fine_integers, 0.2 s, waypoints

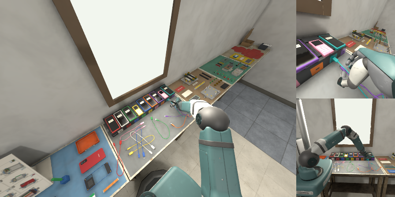R 521 540 68, -12 43 -90, 96 28 1, 14, tips 17 26 106, 17 68 108, 6 43 74. Base. Head 52 50. Camera -13 234 825, 40 51 -77, 79 -62 0
52076,54037,6771,-16433,-22035,-3955,1421,1727,2637,10613,1728,6784,10755,596,4332,7409,0,0,0,9080,8726

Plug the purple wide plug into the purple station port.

55197,55401,6946,-16971,-20454,-5217,1466,1717,2633,10602,1733,6738,10800,579,4352,7383,6,0,0,9080,8726
